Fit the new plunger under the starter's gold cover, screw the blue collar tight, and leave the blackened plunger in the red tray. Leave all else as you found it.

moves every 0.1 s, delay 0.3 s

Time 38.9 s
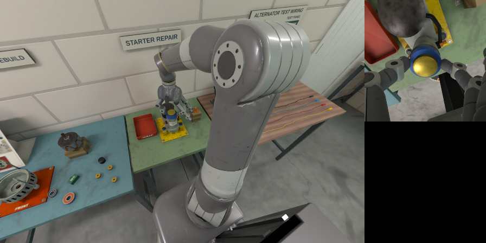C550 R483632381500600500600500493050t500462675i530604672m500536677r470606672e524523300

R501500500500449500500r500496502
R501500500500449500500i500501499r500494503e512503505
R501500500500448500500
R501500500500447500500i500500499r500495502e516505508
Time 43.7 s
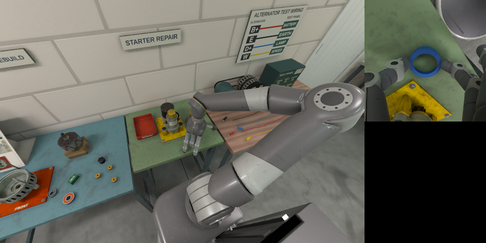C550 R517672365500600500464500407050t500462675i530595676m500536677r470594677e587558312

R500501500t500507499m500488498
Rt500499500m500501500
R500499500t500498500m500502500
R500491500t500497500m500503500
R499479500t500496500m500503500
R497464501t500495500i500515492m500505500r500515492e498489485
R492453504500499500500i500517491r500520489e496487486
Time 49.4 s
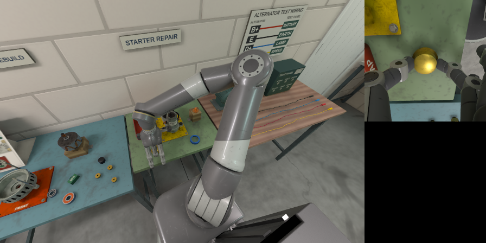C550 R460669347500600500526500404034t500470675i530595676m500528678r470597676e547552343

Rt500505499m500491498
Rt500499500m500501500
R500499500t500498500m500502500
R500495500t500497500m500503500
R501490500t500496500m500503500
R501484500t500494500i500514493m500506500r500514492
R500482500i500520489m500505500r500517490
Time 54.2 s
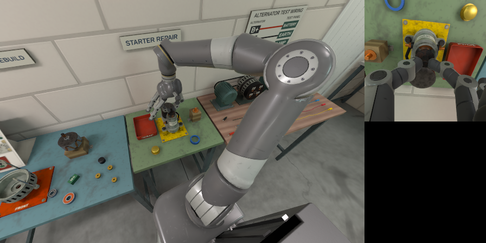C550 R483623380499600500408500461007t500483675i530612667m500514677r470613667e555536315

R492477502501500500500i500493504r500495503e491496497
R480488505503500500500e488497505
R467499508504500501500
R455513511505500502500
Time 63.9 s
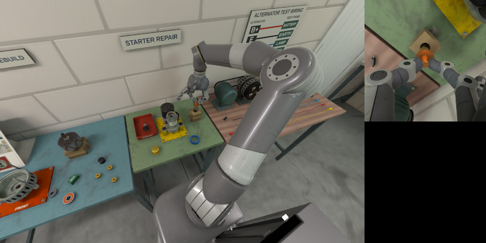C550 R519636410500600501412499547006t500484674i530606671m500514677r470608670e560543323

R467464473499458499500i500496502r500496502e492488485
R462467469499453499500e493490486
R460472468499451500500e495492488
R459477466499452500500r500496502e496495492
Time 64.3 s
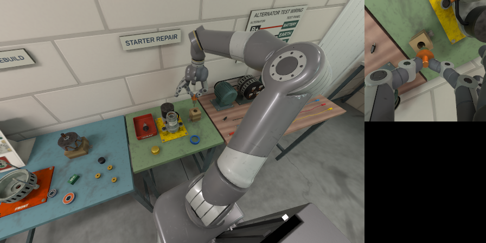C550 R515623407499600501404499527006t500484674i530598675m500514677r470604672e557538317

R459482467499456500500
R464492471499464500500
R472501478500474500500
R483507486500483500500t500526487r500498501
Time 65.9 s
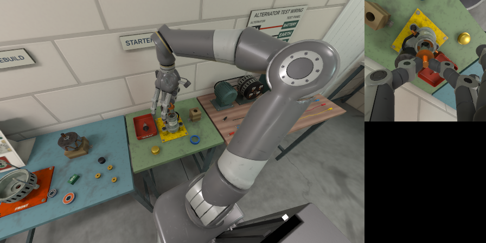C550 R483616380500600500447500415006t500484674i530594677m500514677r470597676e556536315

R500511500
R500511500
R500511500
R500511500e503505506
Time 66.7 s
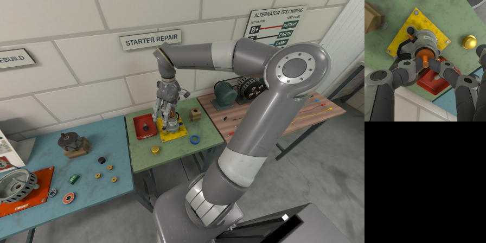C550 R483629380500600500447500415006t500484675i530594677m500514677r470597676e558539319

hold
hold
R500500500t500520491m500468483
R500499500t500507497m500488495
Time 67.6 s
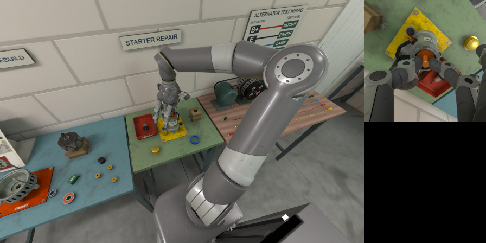C550 R483631381500600500447500415010t500482675i530594677m500516678r470597676e558540320

R492484487500494500500t500480500i500520489m500520500r500517490
R482490474500489500500t500482501i500523486r500516490
R474497462500484499500i500515489m500511500r500515489
R471508458500480499500i500510492r500512491
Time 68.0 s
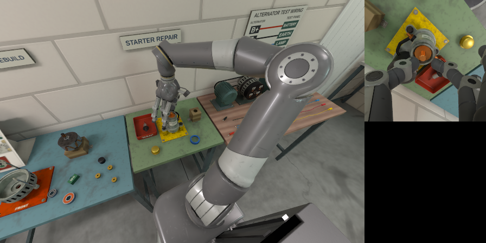C550 R482625379500600500450500414026t500475675i530602673m500524678r470603672e558538318

R471518458500478500500i500506495
R474530462499477501500r500504496
R477539467499477501500
R482545476499477500500i500500499r500501499
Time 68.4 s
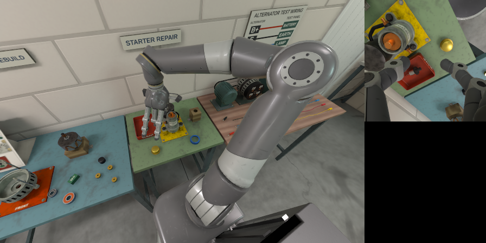C550 R471626363501600501474501404054t500460676i530622659m500538678r470622659e556537316

R488548482499479500500
R493544489500483501500i500502498e493515526
R497537495500488501500
R499526498500492501500
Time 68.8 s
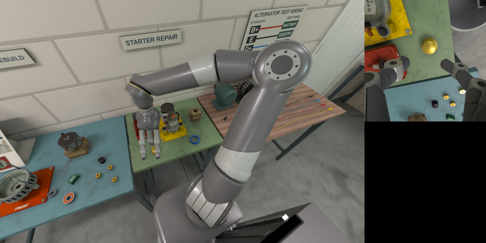C550 R462643350501600500508500400055t500460676i530623659m500538678r470624657e552540325

R499516499500495501500
R500508500
hold
hold
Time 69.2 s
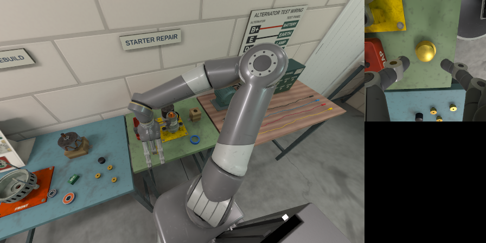C550 R460658347501600500525500403055t500460676i530623659m500538678r470624657e548545334

hold
R500507500
R500516500
R500519500
R500518499
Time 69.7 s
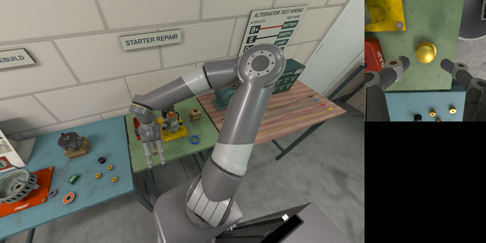C550 R460659347500600500526500403055t500460676i530623658m500538678r470624657e548546335

R500513499
R500508500
R500504500
hold
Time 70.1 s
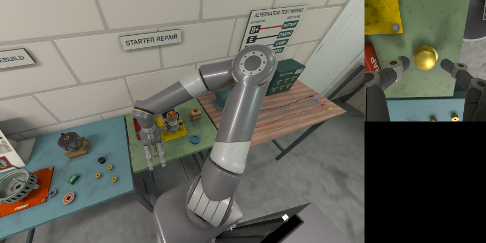C550 R460667347500600500526500403055t500460676i530623658m500538678r470624657e545548339

hold
hold
Rt500509500i500501498m500492501
Rt500512500m500489501
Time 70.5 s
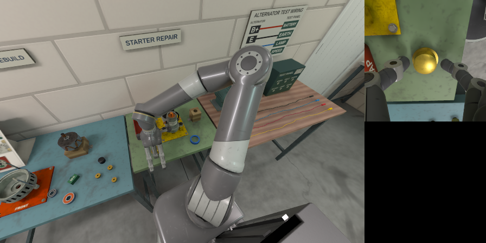C550 R460669347500600500526500403055t500460676i530623658m500538678r470624657e544548340

Rt500511500m500489500
Rt500508498i500503498m500488497r500498502
Rt500516495i500501500m500476491r500493506
Rt500520492i500496503m500469487r500493506
R500494500t500519493i500491507m500471488r500492506
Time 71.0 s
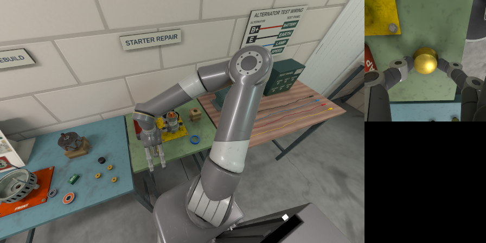C550 R460669347500600500526500403037t500469676i530620661m500530679r470624657e544548340

R500483500500501500500t500521493i500491507m500469488r500492506
R502469502500504500500t500521493i500495503m500467487r500492506
R503455504500509500500i500498501r500492505e516487478
R506446509500513500500r500492505
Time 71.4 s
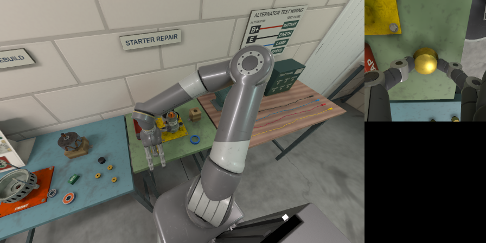C550 R460668347500600500526500403034t500471675i530614666m500529678r470617663e545548339

R511442516499516500500i500502499r500492505
R516444523499518500500r500492505
R520448530500519499500
R525456536500519499500
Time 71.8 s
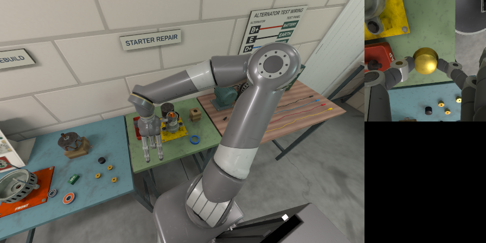C550 R461650349500600501514501401034t500471675i530605672m500528678r470607670e551543330

R528464542499519500500
R530474544500517500500
R528487540500513499500
R521497530500509499500
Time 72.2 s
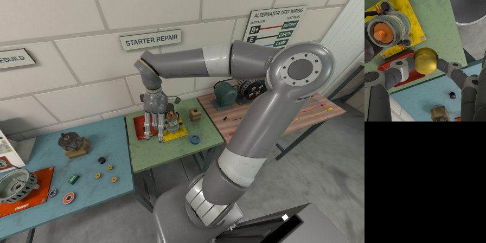C550 R472626364499600500482500402034t500471675i530607671m500528678r470600675e557538318

R512505519501506499500
R506507510501503499500
hold
hold
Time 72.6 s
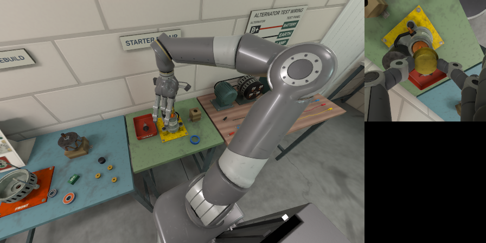C550 R482621379499600499465499406034t500471675i530607671m500528678r470599675e558538317

hold
R501506500
R501513501
R500514500
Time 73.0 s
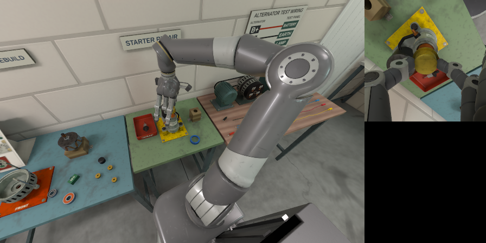C550 R483622381500600500464500407034t500471675i530607671m500528678r470599675e558538318

R499511500
R500509500
R501507500
R500505500m500468488
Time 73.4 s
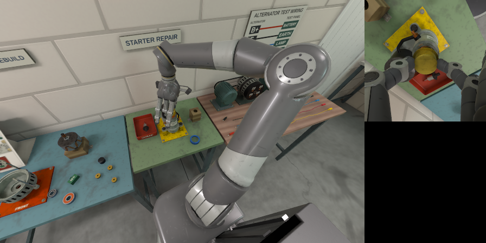C550 R483627381500600500464500407034t500471675i530607671m500528678r470599675e558539319

R500504500e503504503
R500503500
hold
hold
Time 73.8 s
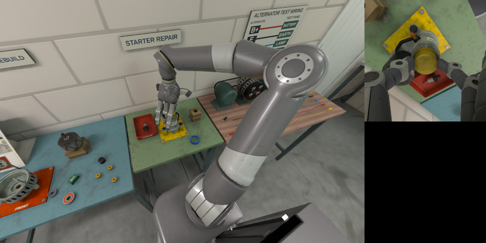C550 R483630381500600500464500407034t500471675i530607671m500529678r470599675e558540320

hold
R500500500t500511497m500483495
Rt500499500i500501500m500499500
Rt500498500m500501500
R500498500t500497500m500502500
R500491500t500497500i500500501m500503500
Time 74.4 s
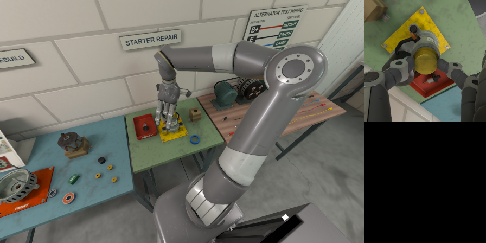C550 R483631381500600500464500407035t500470675i530607671m500529678r470599675e559541321

R501485499500501500500t500492500i500504497m500507500r500507496
R510488495t500484500i500510493m500515500r500514491
R521497490i500512491r500515491
R534509484i500510492r500514490
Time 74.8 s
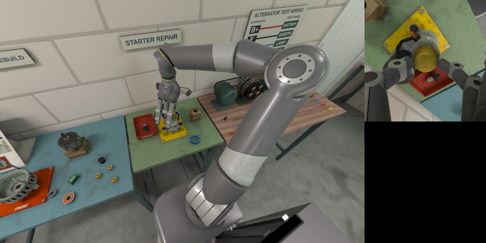C550 R483628381500600500464500407042t500467676i530608670m500532678r470599675e559540320

R543519480i500505496r500512490
R545528479i500507494r500509492
R543535480r500506495
R537542483
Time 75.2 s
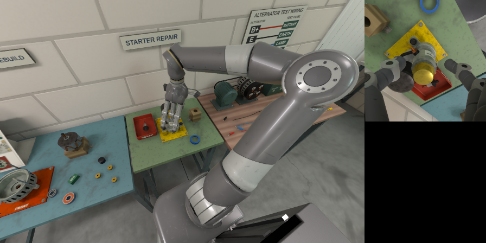C550 R495629376500600500463500407069t500453676i530617663m500546678r470617664e565539312

R530546486i500502498e522515493
R519544491
R510539495
R504528497i500503498
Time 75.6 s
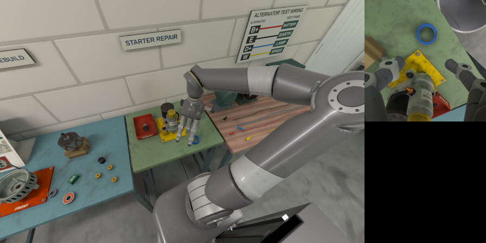C550 R511643368500600500463500407071t500452676i530624658m500546678r470624657e578544302

R502518499
R501508500i500502498
hold
hold
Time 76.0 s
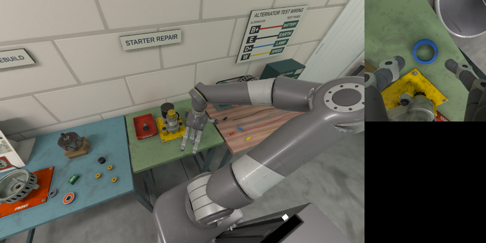C550 R517660365500600500463500407071t500452676i530623659m500546678r470624657e583549304

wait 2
R499508500
R499516500
R499519500
R500518500
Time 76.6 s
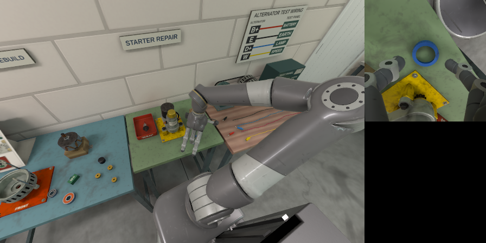C550 R517662365500600500463500407071t500452676i530625657m500546678r470624657e583550305

R500514500
R500508500
R500503500
R500501500
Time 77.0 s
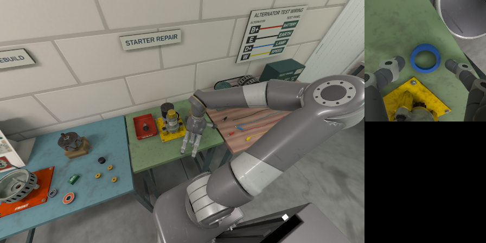C550 R517669365500600500463500407071t500452676i530625657m500546678r470624657e582552310

hold
hold
Rt500508500m500492500
Rt500512500m500488500
Rt500512500m500488500
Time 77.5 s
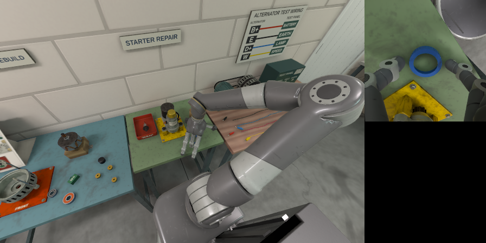C550 R517672365500600500463500407071t500452676i530625657m500546678r470624657e582553311

Rt500505499i500499501m500493499
Rt500515497i500494505m500476494r500496504
Rt500526492i500493506m500460485r500493506
R500494500500499500500t500530490i500493506m500456482r500493506
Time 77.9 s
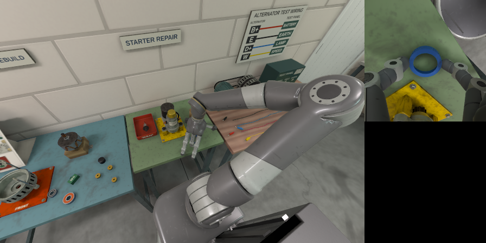C550 R517672365500600500463500407055t500460676i530625657m500538678r470624657e582553311

R500483500t500532489i500492506m500455482r500492506e502497490
R499468500500497500500i500492506r500492506e501493483
R498454501500493500500t500531490i500492506m500456482r500492506e499488477
R494444503500489500500i500492505m500456483r500492505e496486478
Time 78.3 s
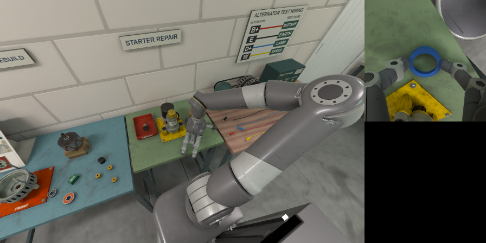C550 R517671365500600500463500407050t500462675i530619662m500536677r470619662e582552310

R489439505500487500500t500530490i500492505r500494504e493487484
R483440508500485500500
R475442512499484500500t500530491i500494503m500457483r500495503
R465450516499485500500r500497502
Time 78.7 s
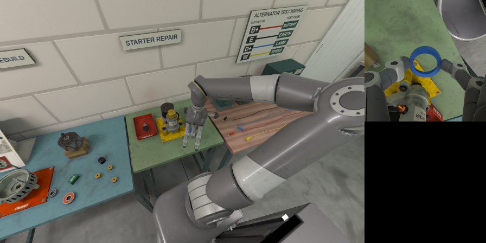C550 R515649366500600501476501403050t500462675i530607670m500536677r470607670e582548302

R456461520500485500500i500495502
R453476522500487499500t500529491i500495502r500499500
R455491521500490500500
R463501516500492500500i500496502
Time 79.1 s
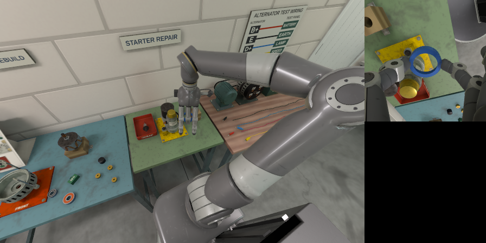C550 R502625372500600500498500400050t500462675i530600674m500536677r470604673e575542303

R477506510501495501500r500497501
R489507505501498501500r500496502
R497504502r500495502
hold
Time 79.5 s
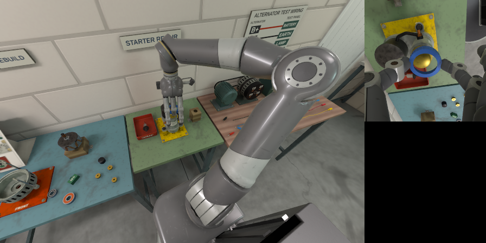C550 R485622380501600499513499401050t500462675i530595676m500536677r470602673e561540317

Rm500457484r500496502
hold
R500503500
R500508500
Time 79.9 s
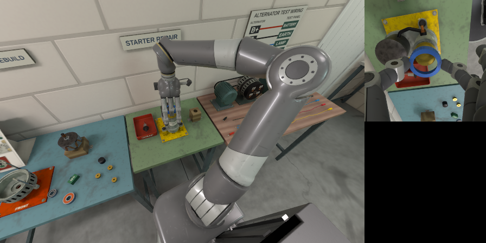C550 R483623381500600500514500401050t500462675i530594677m500536677r470596675e560541320

R500511500500499500500
R501511500
R501510500
R500508500
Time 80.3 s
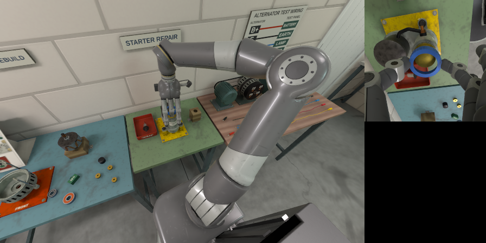C550 R483626381500600500514500401050t500462675i530594677m500536677r470595677e560541320

R499506500
R500505500
R500506500
R500506500
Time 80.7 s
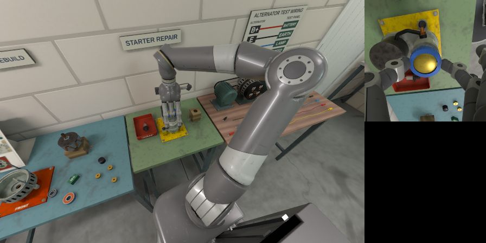C550 R483630381500600500515500401050t500462675i530594677m500536677r470595677e561542322

R500504500
R500502500
hold
hold
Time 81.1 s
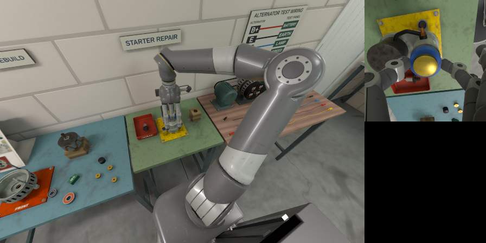C550 R483633381500600500515500401050t500463675i530594677m500536677r470595677e561543323

R501501500500514500500
R501501500500529500500e496496496
R500501500500540500500
R500501500500547500500
R500501500500551500500
